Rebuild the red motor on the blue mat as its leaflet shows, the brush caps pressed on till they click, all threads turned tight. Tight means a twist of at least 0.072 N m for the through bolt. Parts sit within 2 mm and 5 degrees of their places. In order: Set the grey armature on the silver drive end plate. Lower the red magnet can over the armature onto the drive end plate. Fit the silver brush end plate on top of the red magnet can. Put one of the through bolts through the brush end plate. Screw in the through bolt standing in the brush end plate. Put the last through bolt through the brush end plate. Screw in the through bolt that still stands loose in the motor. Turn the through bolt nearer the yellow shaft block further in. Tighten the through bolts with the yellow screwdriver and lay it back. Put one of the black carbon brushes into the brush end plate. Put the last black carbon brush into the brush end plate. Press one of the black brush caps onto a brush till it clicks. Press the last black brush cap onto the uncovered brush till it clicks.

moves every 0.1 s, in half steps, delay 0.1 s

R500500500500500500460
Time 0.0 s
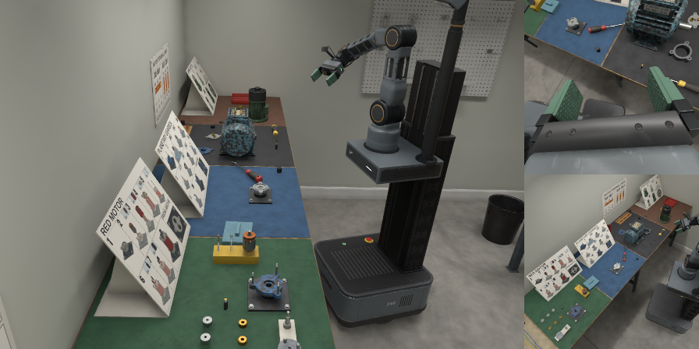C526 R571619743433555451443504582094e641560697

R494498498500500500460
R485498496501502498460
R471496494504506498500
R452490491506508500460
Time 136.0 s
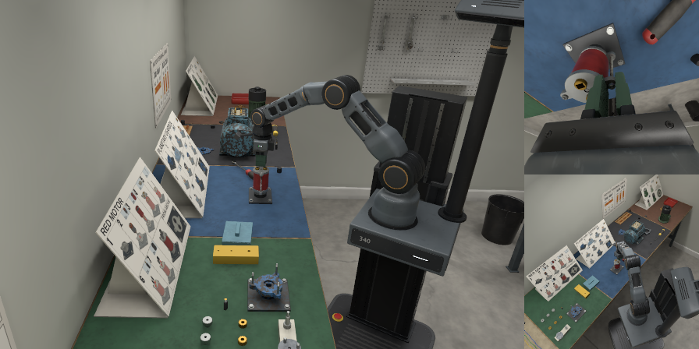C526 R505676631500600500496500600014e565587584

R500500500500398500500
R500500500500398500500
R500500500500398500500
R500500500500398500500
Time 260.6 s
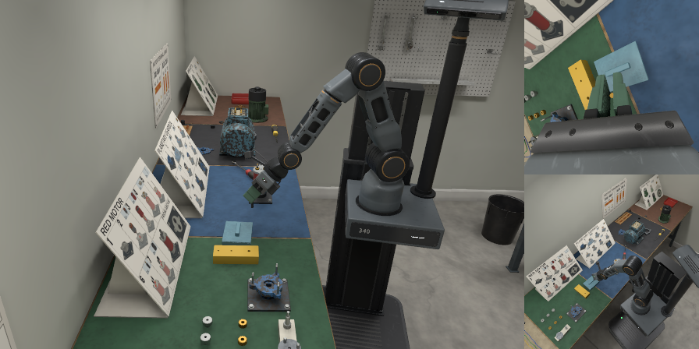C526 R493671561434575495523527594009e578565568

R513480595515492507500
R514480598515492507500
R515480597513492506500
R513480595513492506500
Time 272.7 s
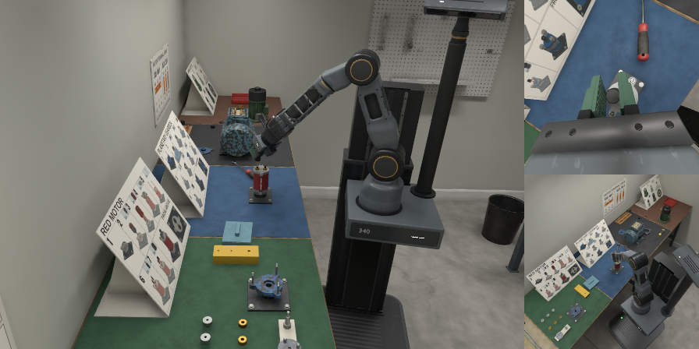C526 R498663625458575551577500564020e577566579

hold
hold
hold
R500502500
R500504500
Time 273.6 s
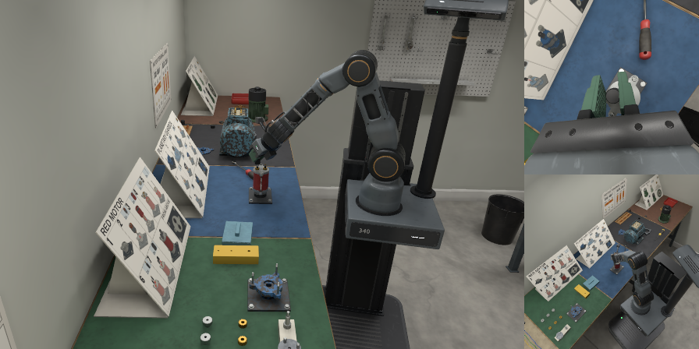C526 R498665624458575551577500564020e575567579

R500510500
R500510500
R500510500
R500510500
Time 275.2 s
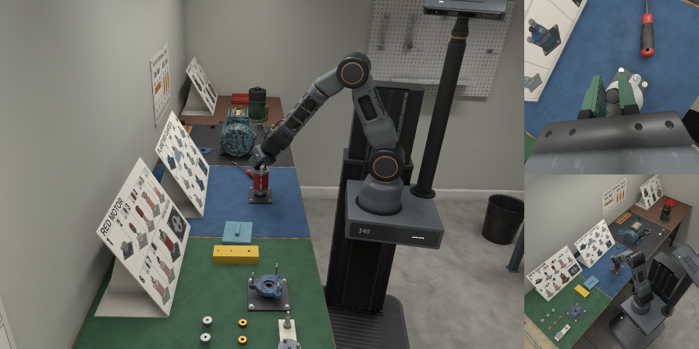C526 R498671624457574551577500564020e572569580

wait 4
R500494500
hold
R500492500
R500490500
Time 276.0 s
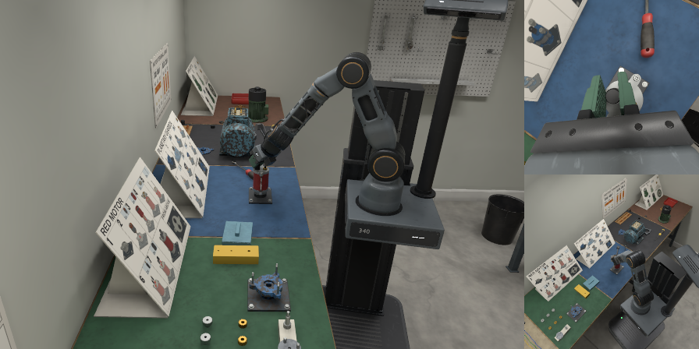C526 R498671624457574551577500564020e572569580

R500500500
hold
hold
hold
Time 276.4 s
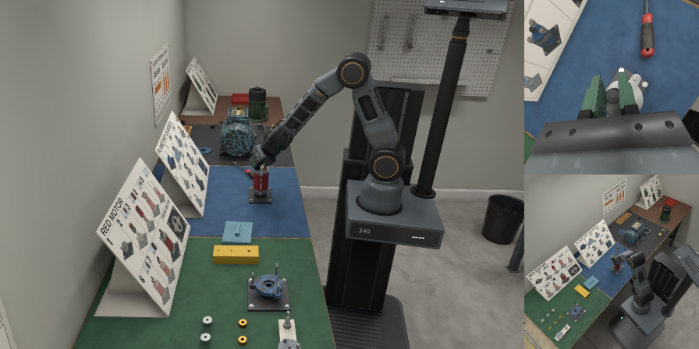C526 R498671624457574551577500564020e572569580

hold
hold
R500500500500500500512
hold
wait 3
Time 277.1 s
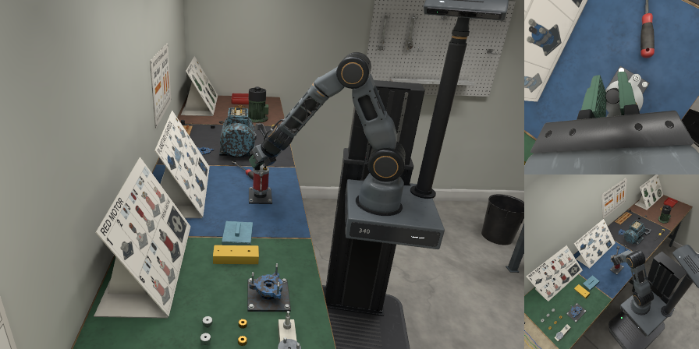C526 R498671624457574551577500564029e572569580

R500500500
hold
hold
R504490495
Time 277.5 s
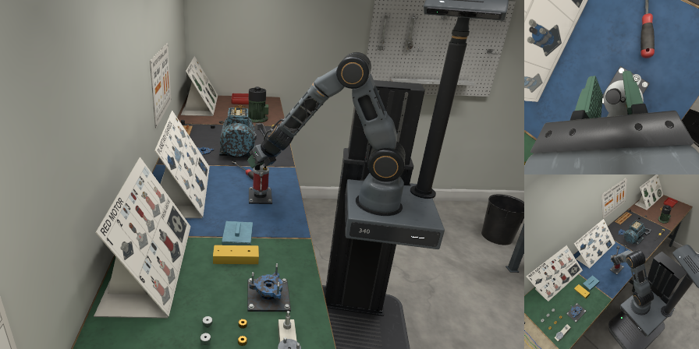C526 R498671625457574551577500564032e572569580

R509478487
R513462469500496500497
R511454449500492500500
R501462425501482498500
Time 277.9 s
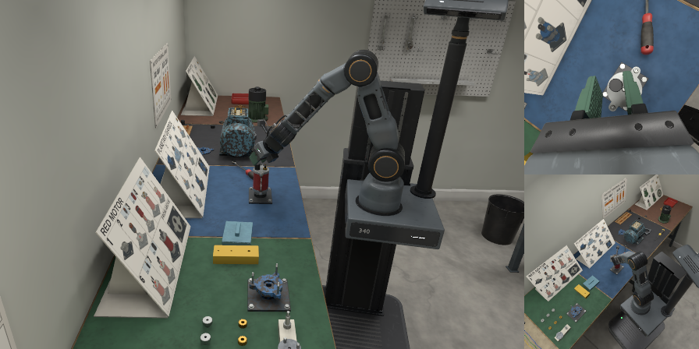C526 R500663618455574550575500566032e580565576

R489476404503472500500
R483482396502468501500
R484484395500468503500
R484486395500466503500
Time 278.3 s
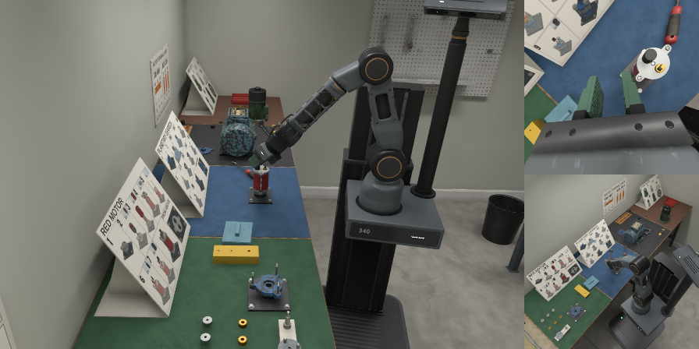C526 R497658596445573540558500581029e586563570

R484486395500466503500
R483486396500466503500
R483486394500466503500
R483484394500466503500
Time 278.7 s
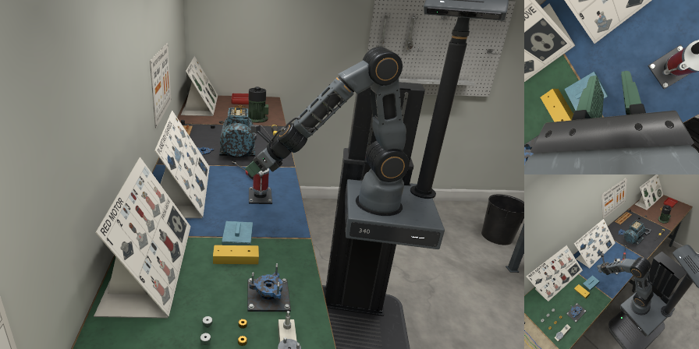C526 R493655572435572525536500593029e589562567

R483484394499466502500
R484484395499466502500
R486484393500466503500
R486484393500468503500
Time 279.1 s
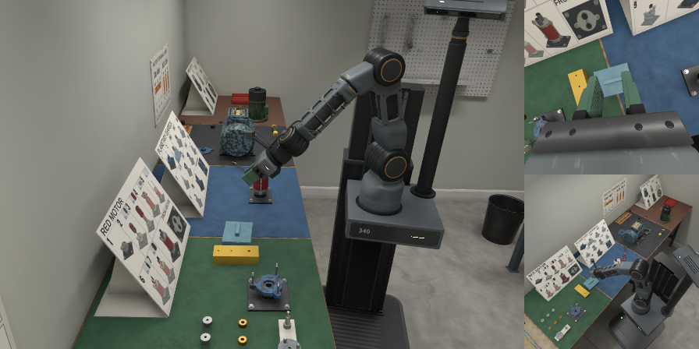C526 R490651549430571508511500599029e589562564

R484484395500470503500
R484484395499470502500
R486484396497472503500
R488486403497474503500
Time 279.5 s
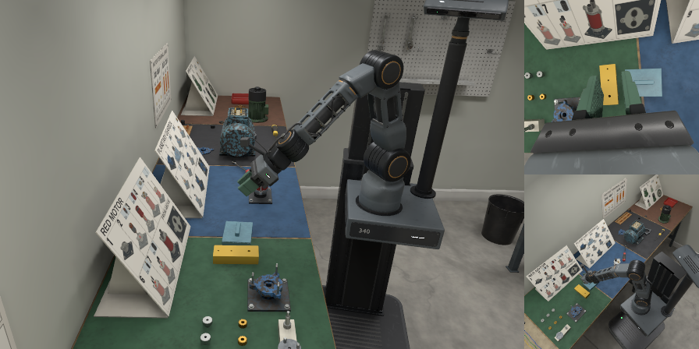C526 R487648525428569492489500599029e585564559

R489488414499478502500
R491490440499484502500
R496494465499490502500
R497496485
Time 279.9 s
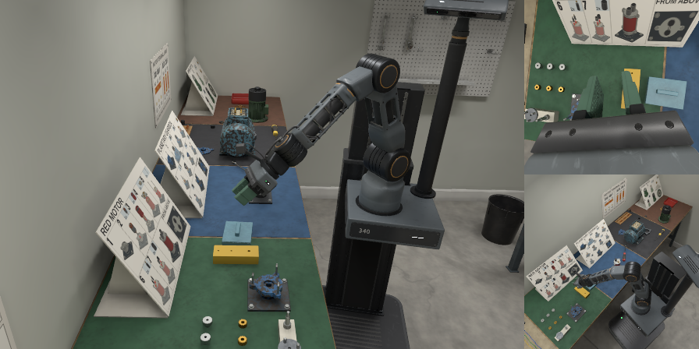C526 R485646511429568482476500597029e583565555

hold
R500500500
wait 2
B498500500
B493500501
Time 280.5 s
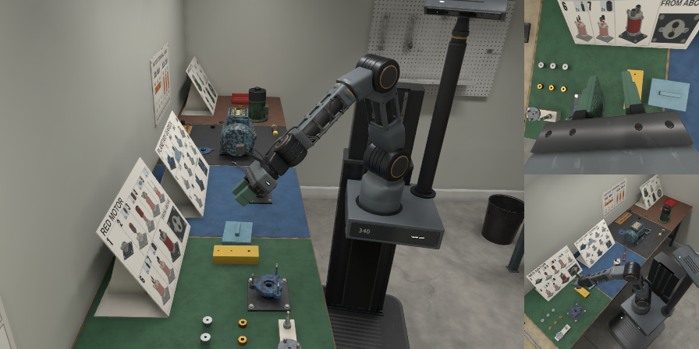C526 R485646510429568482476501597029e582565555

B488500501
B484500502
B480500502
B475500503
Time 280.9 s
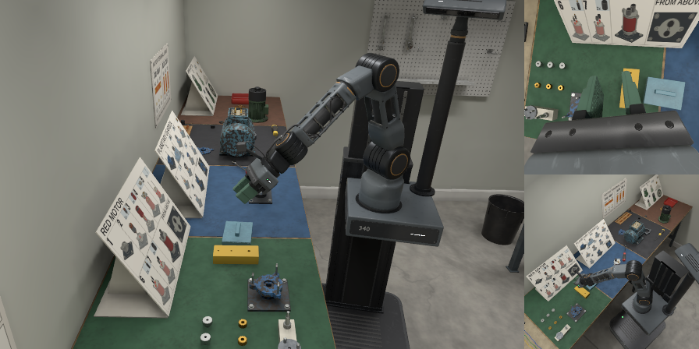C526 R486646516429568482476501597029e584565562

B470500503
B466500504
B463500504
B459500505
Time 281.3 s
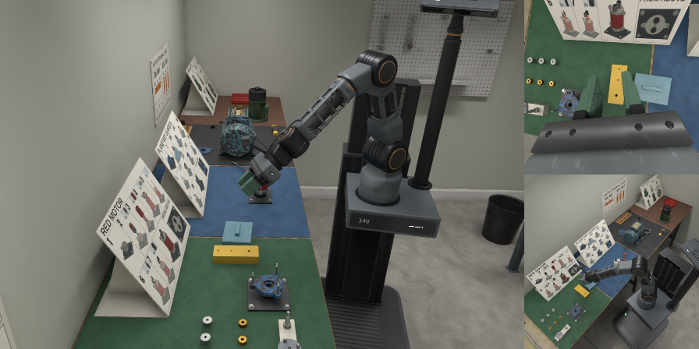C526 R489646528429568481475501597029e586565576

B455500505
B450500505
B447500505
B445500506
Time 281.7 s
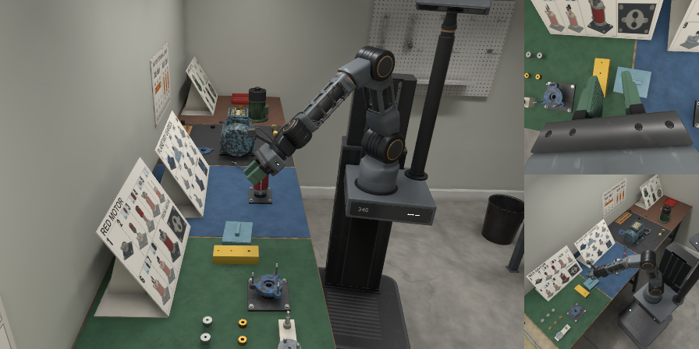C526 R493646547430568480474501596029e590565597

B442499507
B438499507
B436499505
B434500504
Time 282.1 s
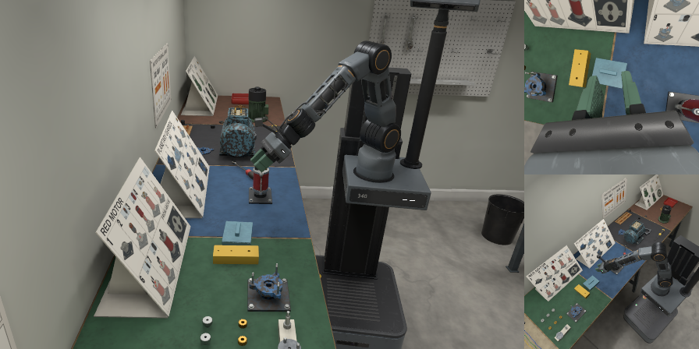C526 R499646571430568479471501596029e594565624

B433500506
B431499507
B429499508
B427499506
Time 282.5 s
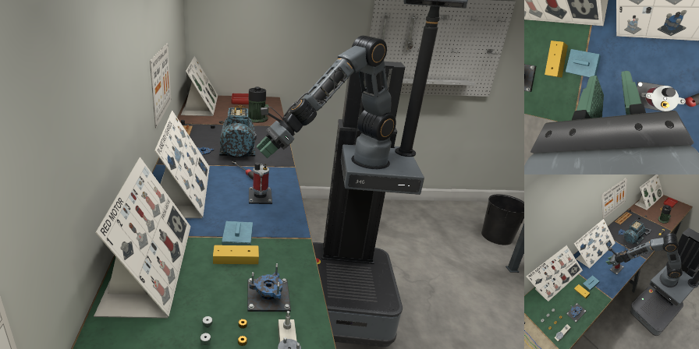C526 R504646599431568477469501595029e598565654

B427500506
B427500507
B427499508
B427499508
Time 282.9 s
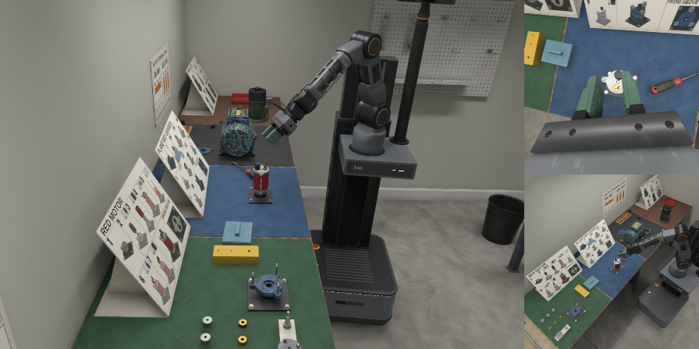C526 R508646629431568476468501595029e602565686

B428500506
B428500505
B429499508
B430499508
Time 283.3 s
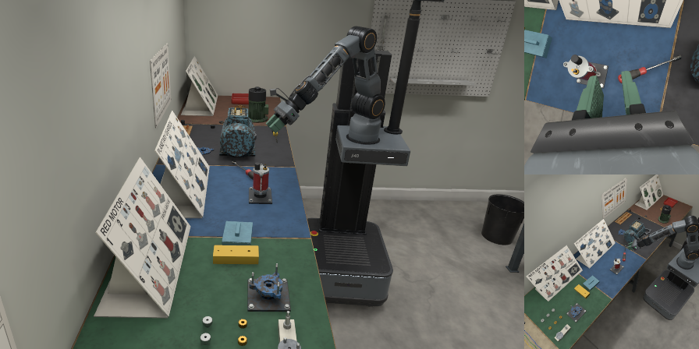C526 R512646659432568474466501594029e605565718

B432499506
B434500505
B436500505
B438500506
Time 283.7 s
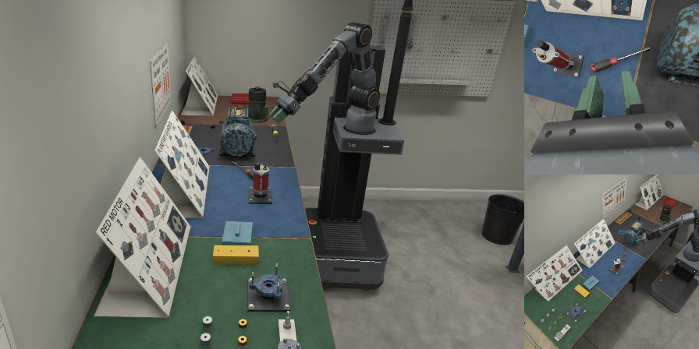C526 R516646690432568473463501593029e607565747

B441499507
B444499507
B447500504
B450500503
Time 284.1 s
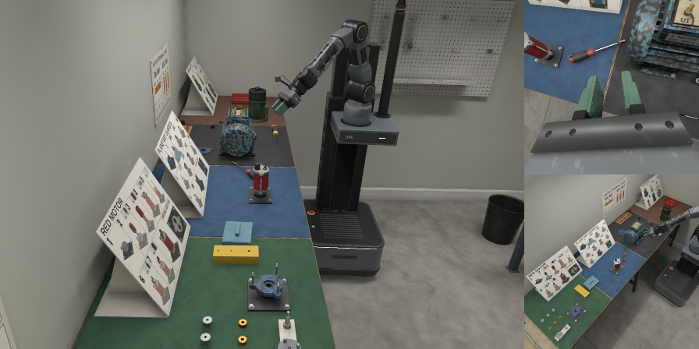C526 R518646710433568471462501592029e608565772

B454500504
B458500505
B462500504
B466500504
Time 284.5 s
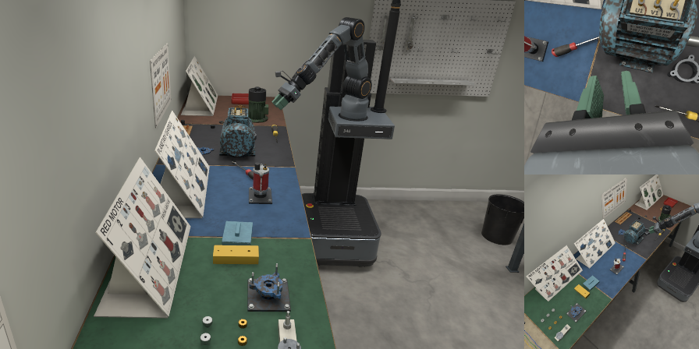C526 R519646729433568471461501592029e609565791

B470500504
B474500503
B479500502
B484500502
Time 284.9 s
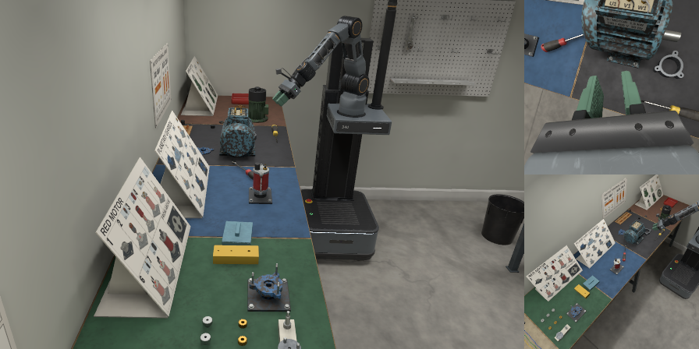C526 R520646741433568470460501592029e609565803

B488500501
B493500501
hold
B501500496
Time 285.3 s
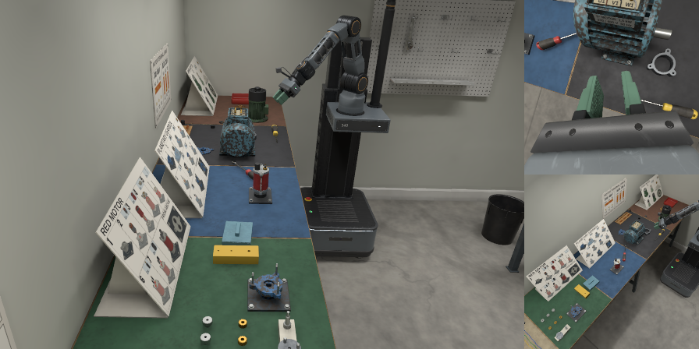C526 R521646745433568470459501591029e609565806

B505500488
B509500478
R498502499 B513499470
B517499462
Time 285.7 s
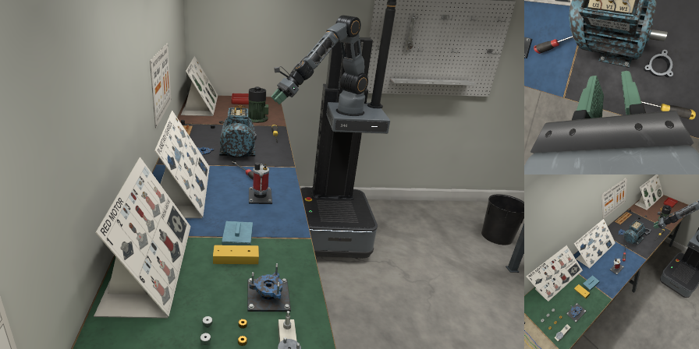C526 R517646747432568473464501593029e607565804

R499500502 B520499456
B523499450
B525498443
B528498438
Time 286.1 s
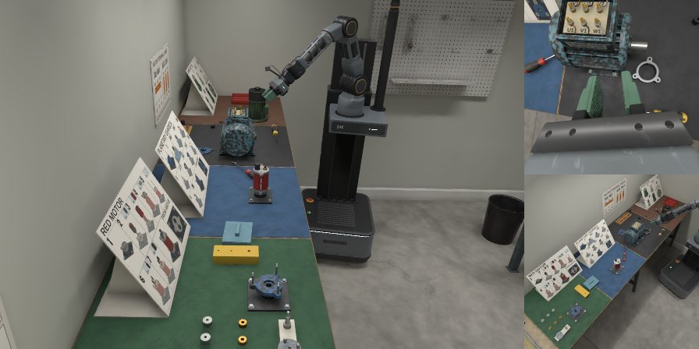C526 R502646758428568485480501598029e601565798

R499500502 B530498434
B532498430
B534497425
B535497422
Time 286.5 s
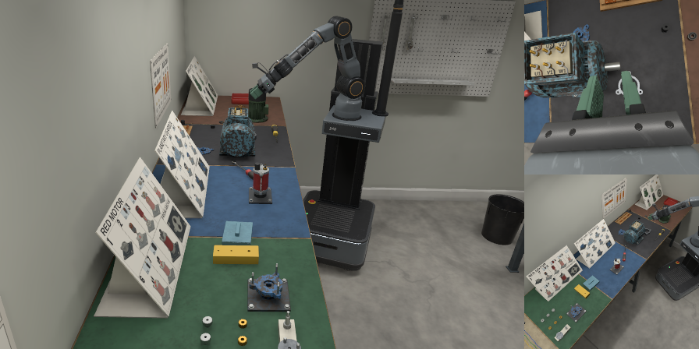C526 R487646771427568499499501600029e591565791

B535497422
B535497422
B535497422
B535497423
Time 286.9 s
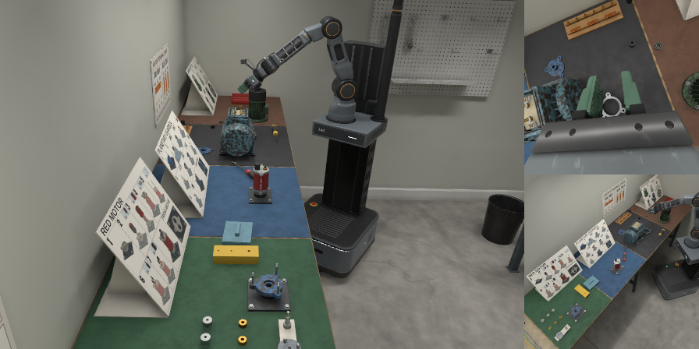C526 R472646796429568519527501596029e579565786

B534497425
B533497428
B531497431
B529498436
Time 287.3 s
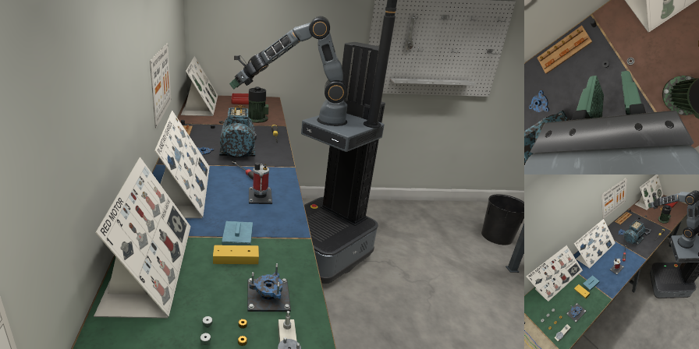C526 R465646815435568533546501589029e566565784

B527498442
B524498447
B521498453
B517499461
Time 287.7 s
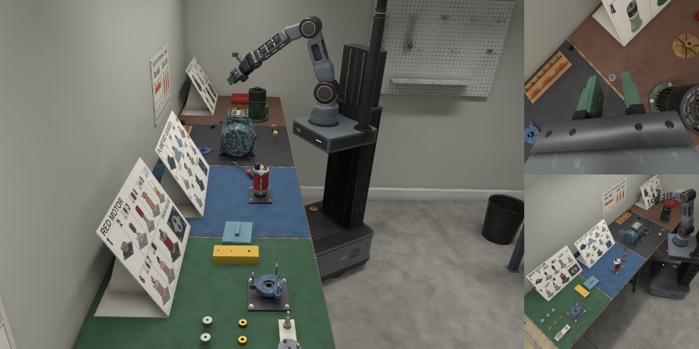C526 R462646834442568544561501579029e557565785

B514499468
B511499475
R498500499 B507499482
R498500496 B503499490
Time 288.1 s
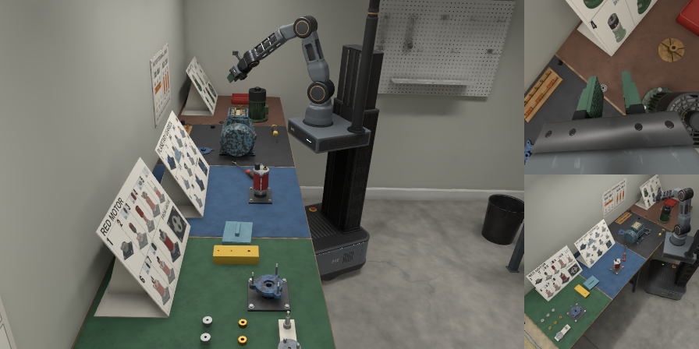C526 R462646843446568550568501573029e553565786

hold
hold
hold
R491508495500498500500 B500500500
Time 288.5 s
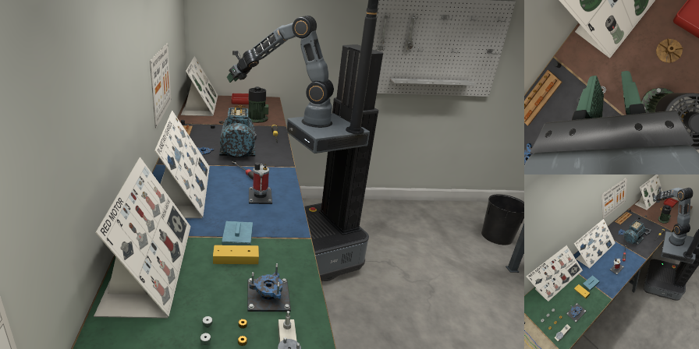C526 R462646843447568550569501573029e552565786

R478518489500496500500
R454532480500492500500
R438544471500488500500
R428554465500486500500
